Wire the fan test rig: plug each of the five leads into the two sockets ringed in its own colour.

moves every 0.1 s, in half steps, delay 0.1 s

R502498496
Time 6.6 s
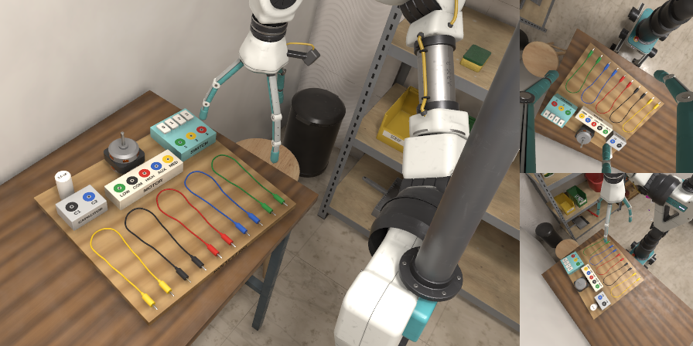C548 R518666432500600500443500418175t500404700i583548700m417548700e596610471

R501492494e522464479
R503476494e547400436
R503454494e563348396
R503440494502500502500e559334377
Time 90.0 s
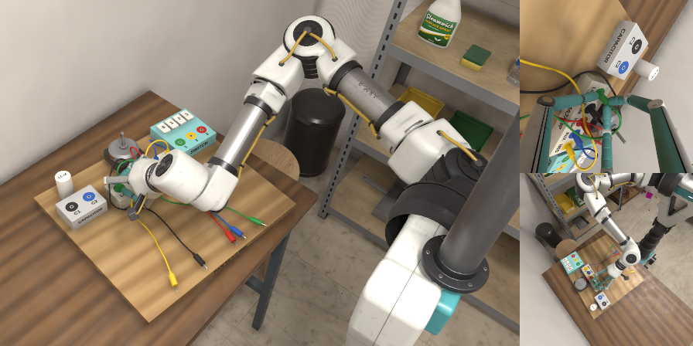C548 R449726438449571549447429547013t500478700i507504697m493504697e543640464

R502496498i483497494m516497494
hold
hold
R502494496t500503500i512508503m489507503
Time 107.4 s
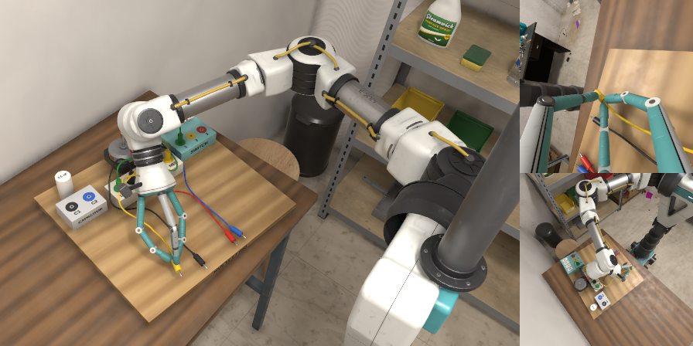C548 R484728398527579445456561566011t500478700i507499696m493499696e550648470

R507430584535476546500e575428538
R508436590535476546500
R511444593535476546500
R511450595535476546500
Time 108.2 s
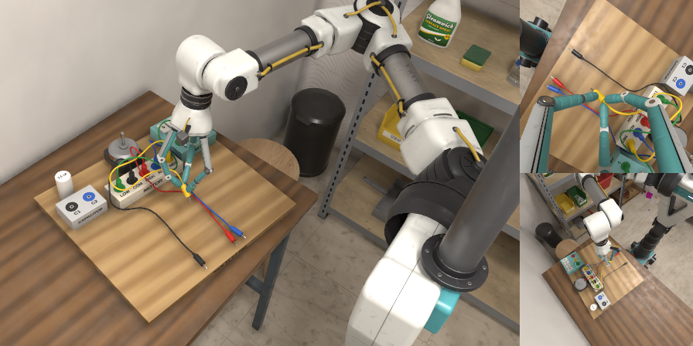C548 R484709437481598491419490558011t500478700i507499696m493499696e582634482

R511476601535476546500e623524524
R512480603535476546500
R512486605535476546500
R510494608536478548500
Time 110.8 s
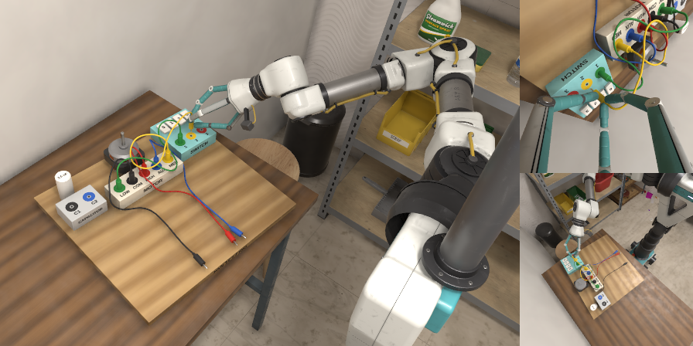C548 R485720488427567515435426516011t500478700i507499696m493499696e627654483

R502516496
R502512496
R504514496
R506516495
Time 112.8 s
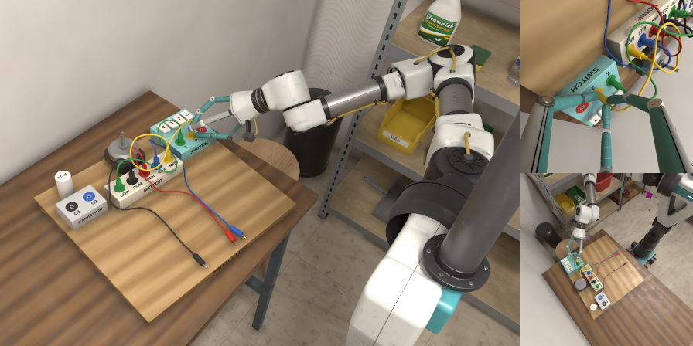C548 R486726488426566515436425517012t500478699i507503697m493503697e628658482

hold
hold
R502494498t500503500i511508503m488508503
R504492498i513509503m486509504
R506484495i514510503m486509504
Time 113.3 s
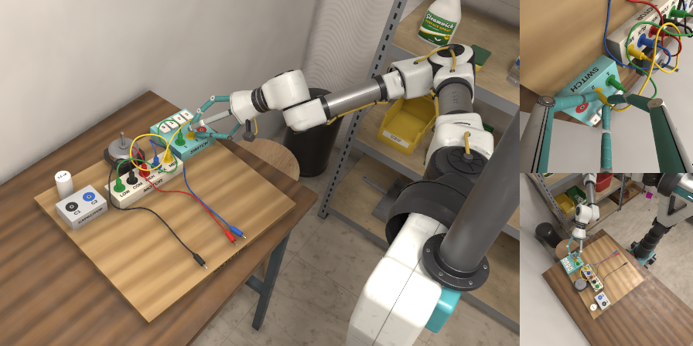C548 R486725488426566515436425517028t500480699i517510699m482511700e628657482

R509478493t500501500i504502501m497502501
R513462487498500496500i498498500m503498499
R518446478495502491500
R522436461489506477500e492458503
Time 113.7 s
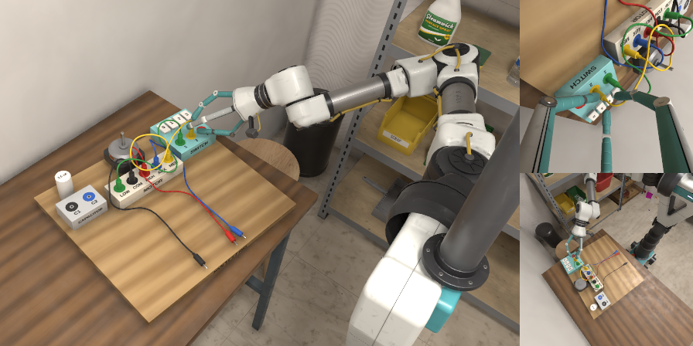C548 R489719486429568514434427519026t500481699i517510700m483510699e630655482

R524438445484508462500i499499500
R524448431478508450500
R525460421478508446500
R527472416478510444500
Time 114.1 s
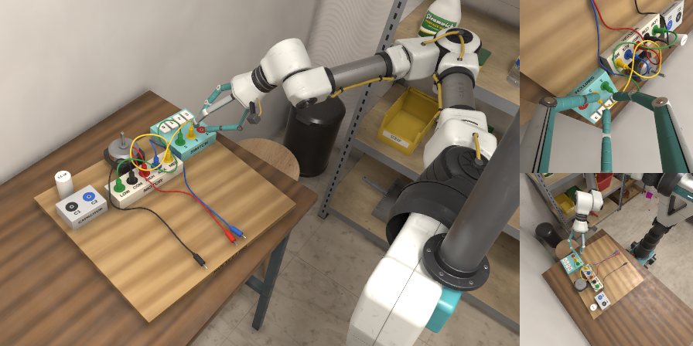C548 R493712476447585509420447529026t500481699i517509700m483510699e622646484

R527478416478510444500
R525486417476510444500
R523492417476510446500
R523500417476510446500e403460493
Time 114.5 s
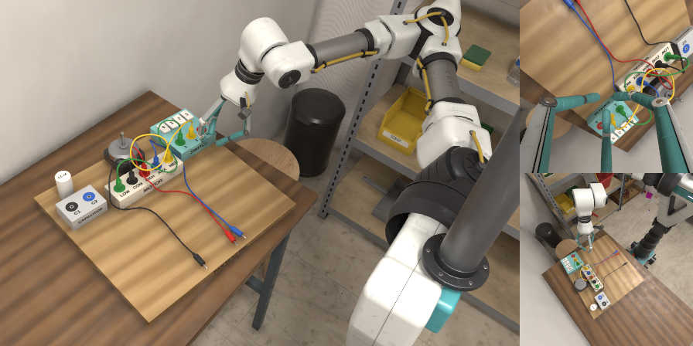C548 R500711461478597498410480540026t500481699i517509700m483510699e605637485

R523506417476510446500e402466489
R521512417476510446500e398478485
R521518419476510446500e399492483
R521526421476510446500e399504481
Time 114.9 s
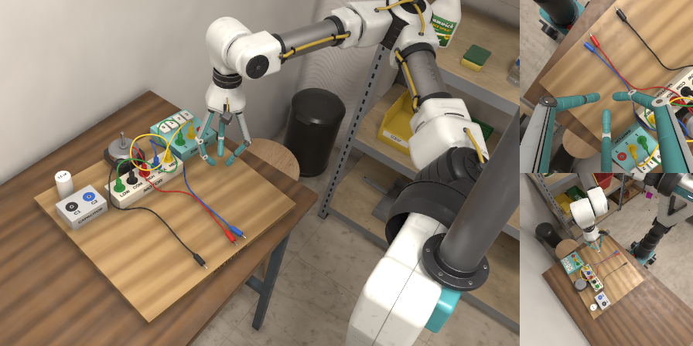C548 R506713446509598484412516545026t500481699i517509700m483510699e587632482

R520534425478510446500e405516477
R518540428478510448500e409526478
R516550430478512448500e409544476
R513560438476512448500e413556474
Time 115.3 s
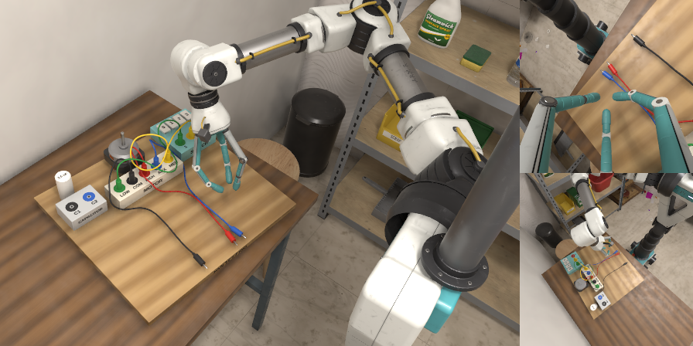C548 R511719432538587469426549546026t500481699i517509700m483510699e569635478

R512572446476510450500e416568471
R508574463484508464500
R507570473492504479500
R506548485
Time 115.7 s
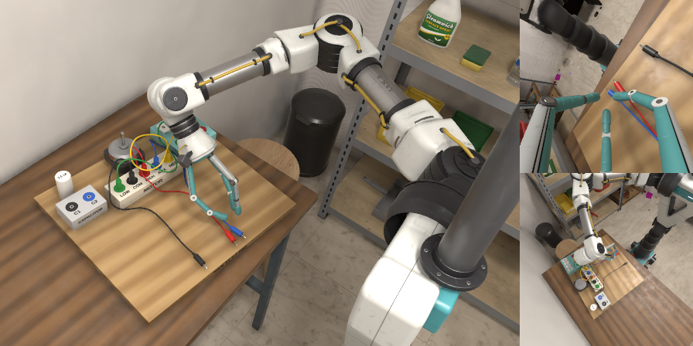C548 R513731424556571458443570543026t500481699i517509700m483510699e557646474

hold
R502506498
hold
hold
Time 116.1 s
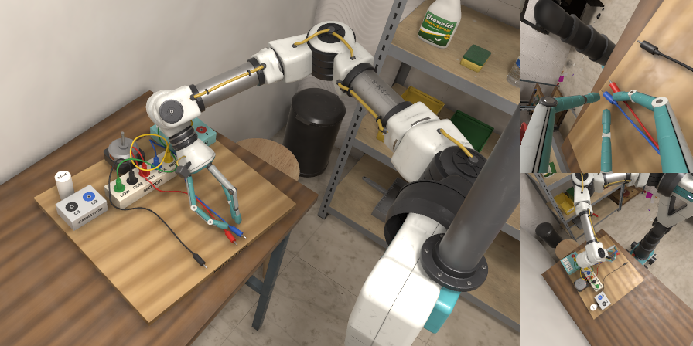C548 R514734424556571458443571543026t500481699i517509700m483510699e556649474

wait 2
R504510498t500504500i496498500m504498500
R506524499500498500500t500509497i488493496m511493496
R506528499t500501500i498499500m501499500
R502522498t500504499i494497498m505497499
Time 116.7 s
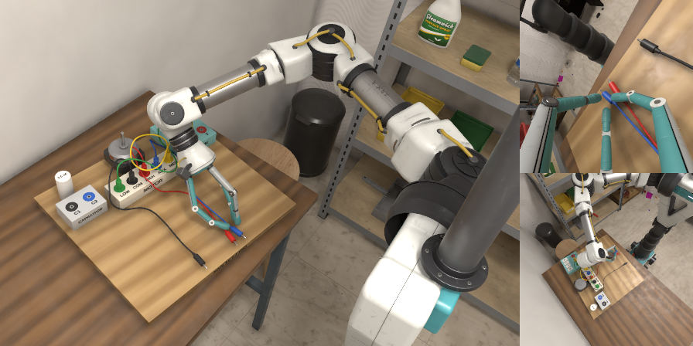C548 R515737424557571458443571542010t500488698i509505698m490505697e556650474

R497514492t500513496i484491493m516491494
R495508489t500499501i503503501m498501501
R497506492i508507504
R500506496i509507504m492507504
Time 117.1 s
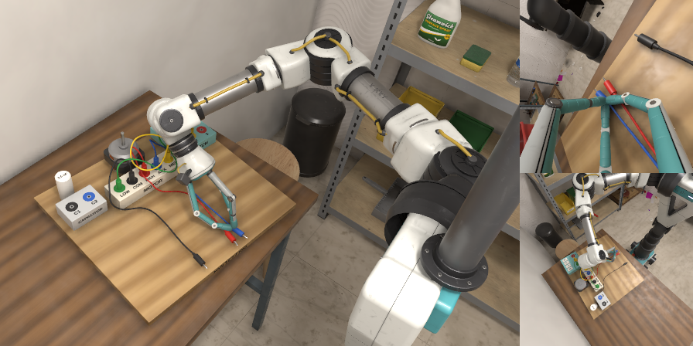C548 R514739423557571458443571542006t500489698i508504697m491503697e555652473

R502506500i507505503m496504502
R504506500
Ri508507503m495506502
hold
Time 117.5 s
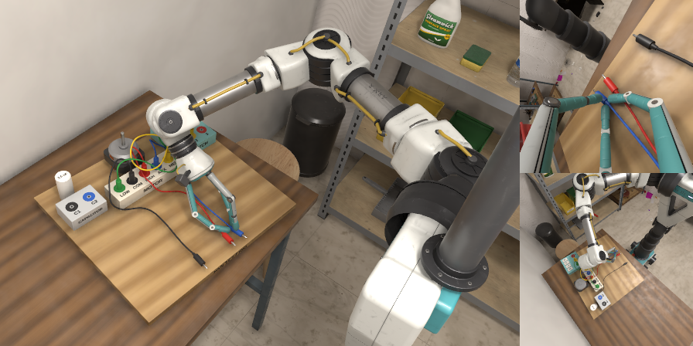C548 R514740423557571458443571542011t500486699i510504698m490504698e555652473

Ri509508503m494508503
Ri509509504m493508503
Ri509510504m492509503
Rt500492500i485493494m514493494
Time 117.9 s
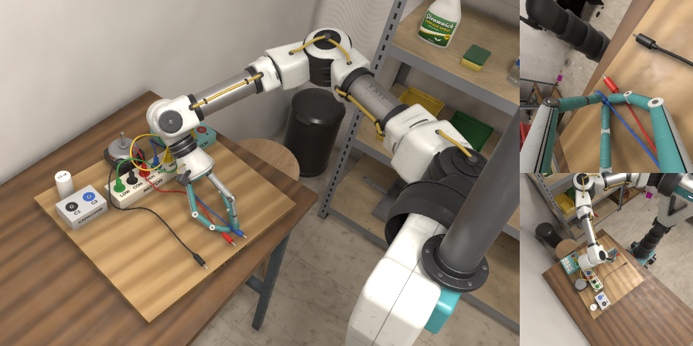C548 R514740423557571458443571542011t500486699i510504698m490504698e555652473

Ri479491491m520490491
Ri481492492m519491492
Ri484498494m517497493
Ri484500495m517500494
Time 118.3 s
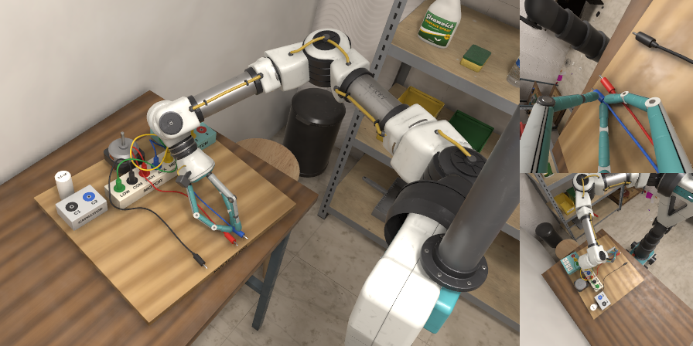C548 R514741423557571458443571542012t500478699i507498696m493498696e555653473

hold
Ri484500494m516499494
hold
hold
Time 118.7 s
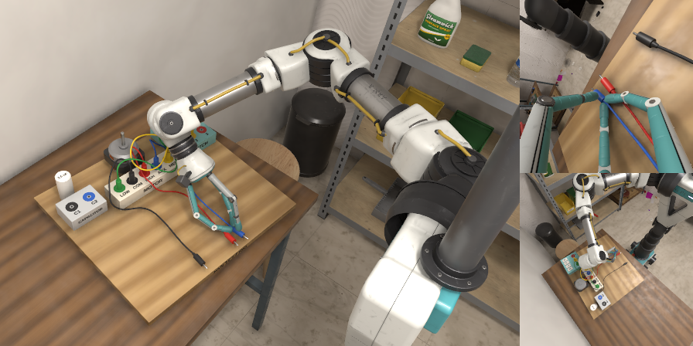C548 R514741423557571458443571542011t500478699i507499697m493499696e555653473

hold
hold
hold
R500500498
hold
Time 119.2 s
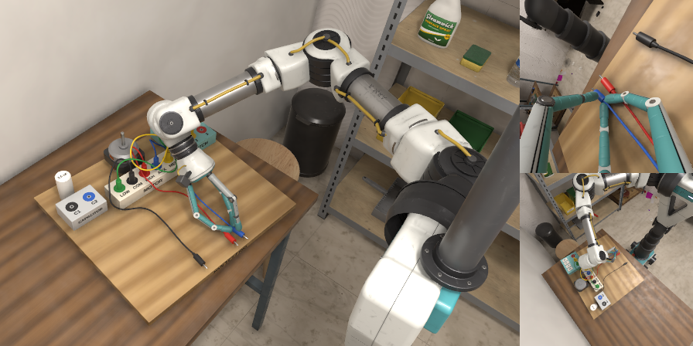C548 R514741423557571458443571542011t500478699i507499696m493499696e555653473

hold
hold
R496476496
R488452497502500502500e502468500
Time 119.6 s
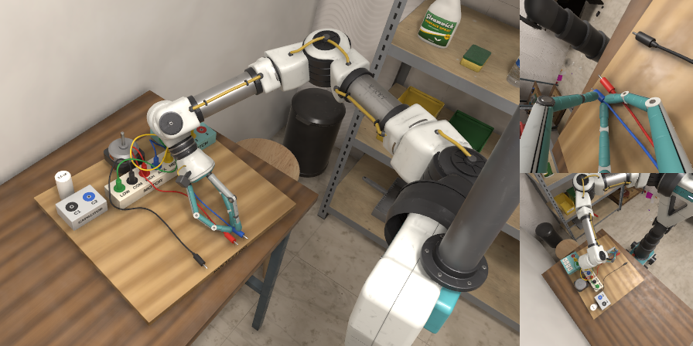C548 R514740423557571458443571542011t500478699i507499696m494499696e555652473

R473426497514504515500
R461416496529506527500
R449414496538510536500
R439420497540510538500
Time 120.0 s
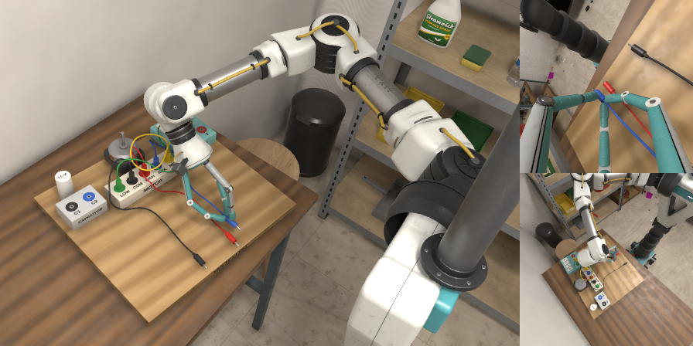C548 R507728424546583467436556553011t500478699i507500696m494499696e558640474

R431428498540512538500
R425436496541510540500e500426482
R423442495543510539500
R421446495543510539500
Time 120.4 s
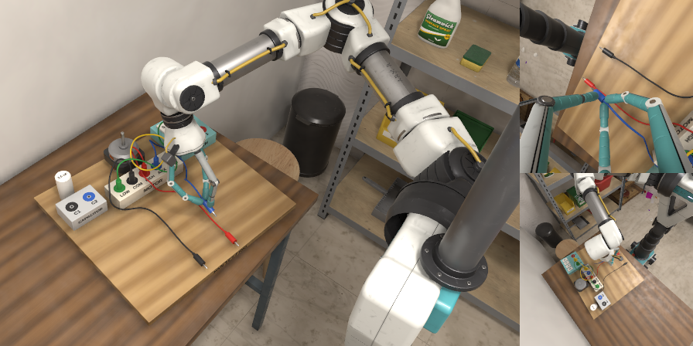C548 R491716426520598491430521569011t500478699i507500696m494499696e558626471

R419452495543510539500
R417458495541510542500
R415464497543510541500
R413468498543510539500
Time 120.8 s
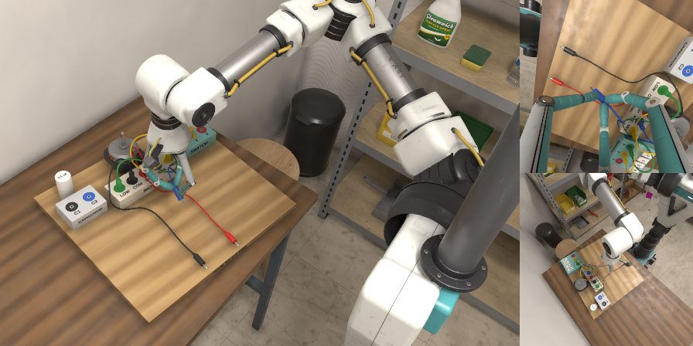C548 R476710427499599513433490574011t500478699i507500696m494499696e553617464

R411472496543510539500e454466449
R411478496543510541500e447474444
R411486494543510541500e443482440
R409492496541510542500
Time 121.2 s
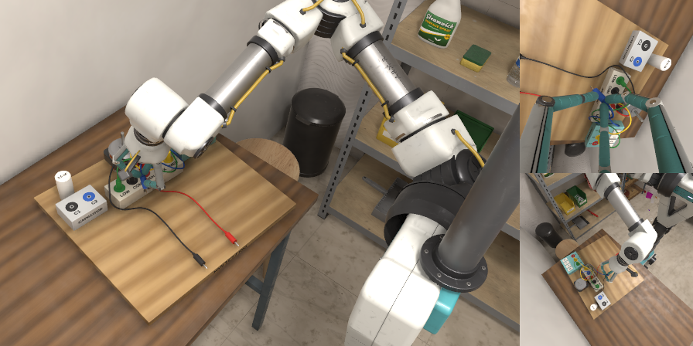C548 R459706429478589539445456571011t500478699i507501696m493499696e544612454

R405502497541510542500
R407516496540510538500
R407536498529506529500
R413552500518502518500e436560449
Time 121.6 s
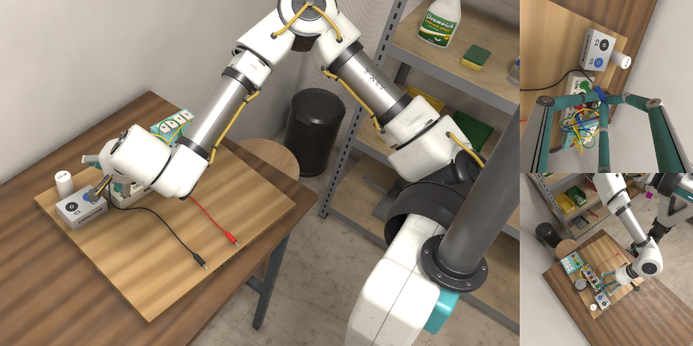C548 R441707430463572559461430560011t500478699i506502697m493498696e530617442

R436562501509500509500e454558467
R464562502e469546479
R486542500e483534492
R498520498e494518501
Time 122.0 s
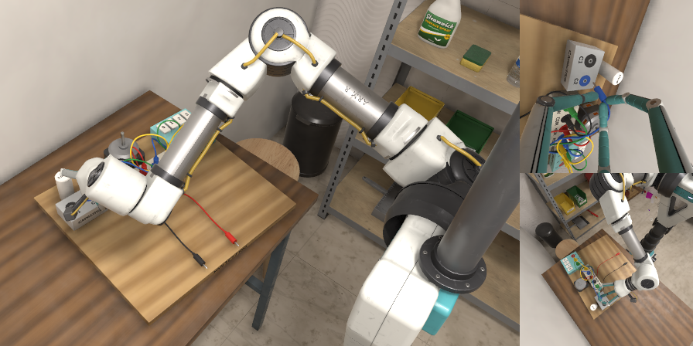C548 R432718431461568562464426557011t500478699i506502697m494498696e524625437

Re498506500
hold
hold
R500500496507500493500
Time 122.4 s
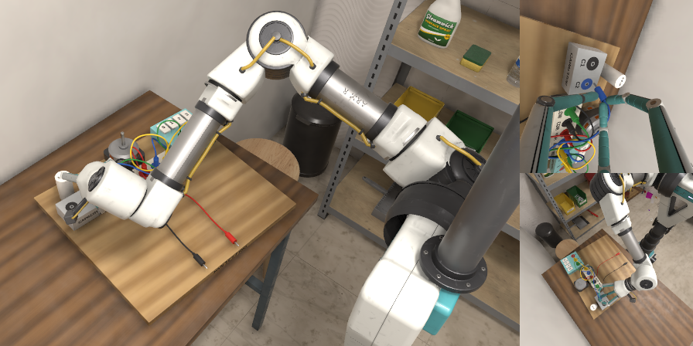C548 R432718431461568562464426557011t500478699i506502697m494498696e524625437

R499500494513500487500
R497502490518500480500
R497504488520500478500
R499504490522500477500e471528457
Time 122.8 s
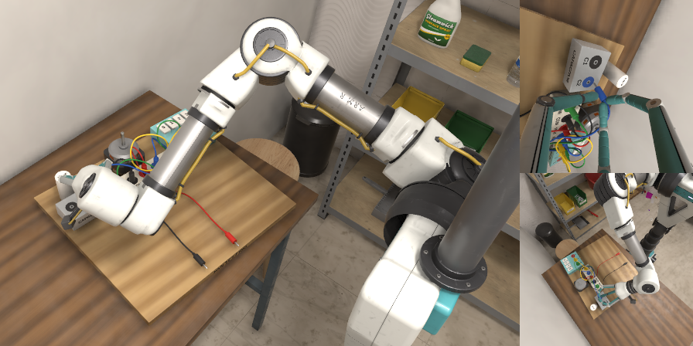C548 R432719431468566568456426551011t500478699i506502697m494498696e520627431

R499504492520500480500
R499502494515500486500
hold
hold
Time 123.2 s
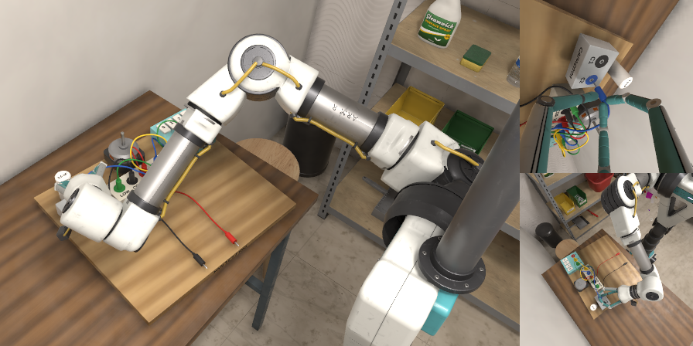C548 R432719430474562574449426544011t500478699i506502697m494498696e516630425

hold
Re501516510
hold
hold
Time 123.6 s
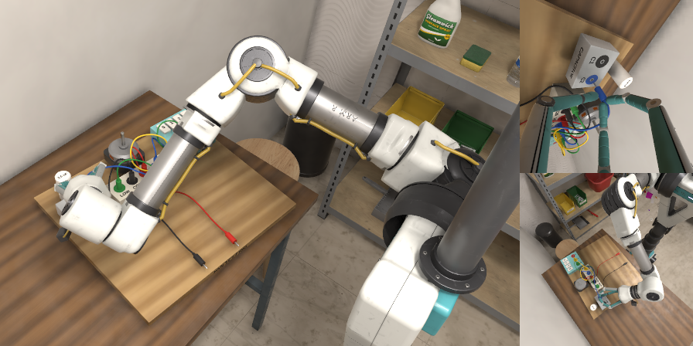C548 R432719430474562574449426544011t500478699i506502697m494498696e516631426

hold
R502504498
R502508498
R502510498
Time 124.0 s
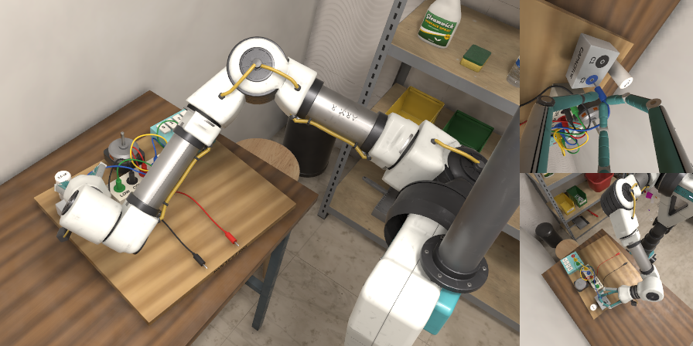C548 R433720431474562574449426544011t500478699i506502697m494498696e516632427

R500510496
R500512496
R501514494500500502500e499526508
R506516495491500511500e512532539
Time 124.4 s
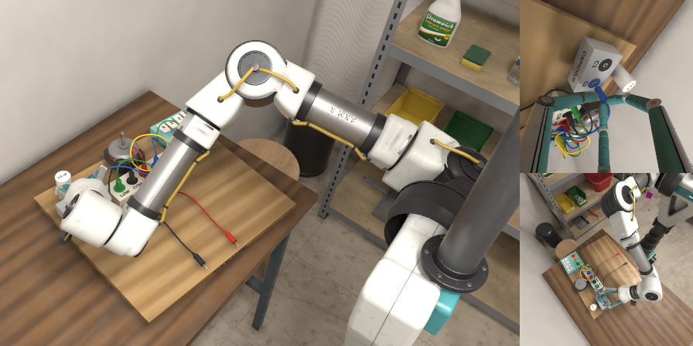C548 R432722430473561574450425544011t500478699i506503697m494498696e516634427

R508520497480500520500e525532564
R510522501471500529500e535524577
R510524501469500530500e536520572
R510526497478500521500e528516551
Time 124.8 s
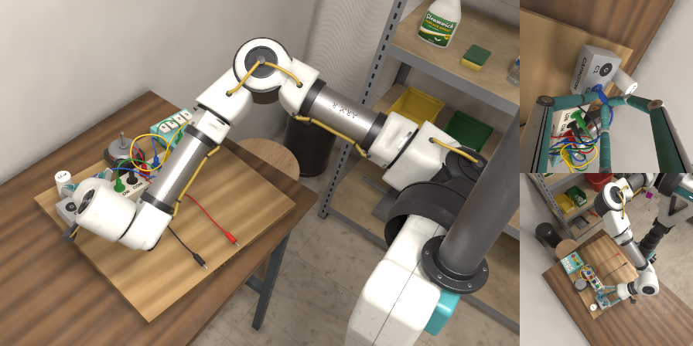C548 R433725430462566565463425555014t500478699i506507697m493504696e521638438

R505528493487500510500m517492493e511518523
R503532492494500503500i484490493m517489493e501518506
R503534492i484490493m517490493
R503532494m517490493
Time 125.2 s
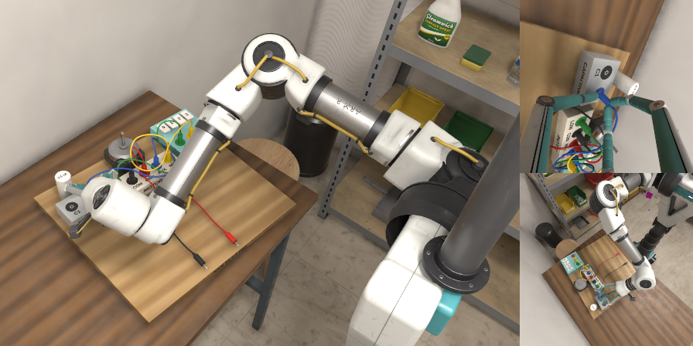C548 R434727429460567563465425557017t500478699i507509697m493508697e522640440

hold
R500512500
R498500502
R498492504
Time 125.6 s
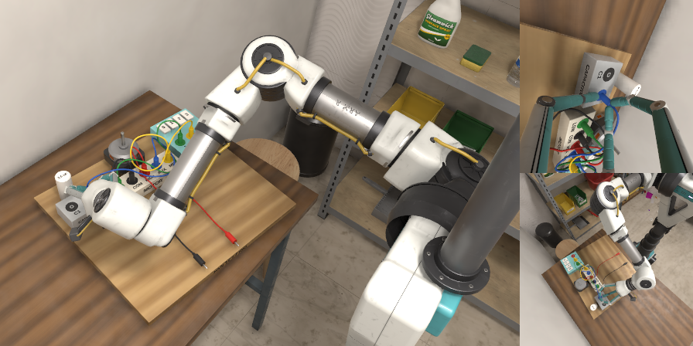C548 R434727429460567563465426557017t500478699i507509697m492508697e522640441

R498488504i484490493m517490493
R500490502i484494494m517494494
Ri484496494m516496494
Ri484498494m514498495
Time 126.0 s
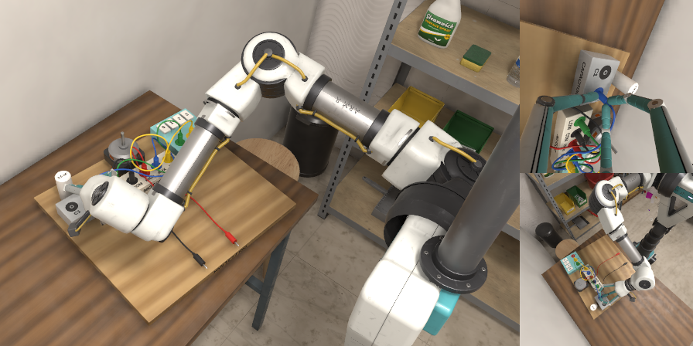C548 R433726430461568562464427558013t500478699i507505697m493503696e523639441

Rm514497495
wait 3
R502494496t500503500i512506503m489508503
R504490496i514507504m487509504
R503484494i514507504m486510504
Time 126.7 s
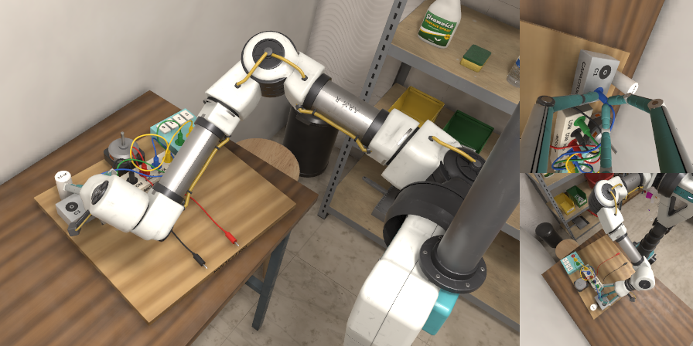C548 R433726430461568562464427558019t500480699i512508698m489507698e523638442

R507480489t500501500i503501501m496502501
R514462484496500496500i497498499m501499499e509474505
R526444481489498491500m503498499e518458514
R542434477476496481500
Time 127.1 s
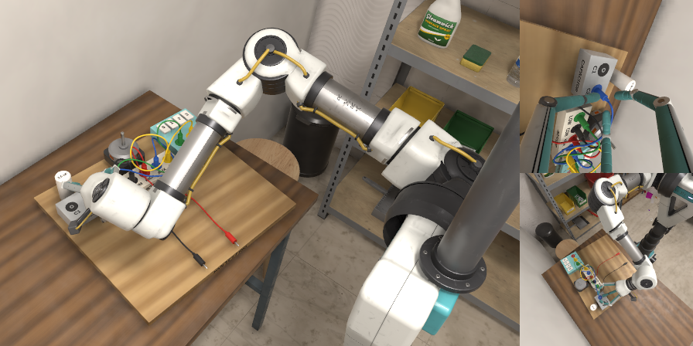C548 R435721428461569561464428559028t500481699i518510700m482511700e525634443

R555436474462496470500
R567448472456496465500i499500500
R575460471451494461500e550474549
R579472471451494461500
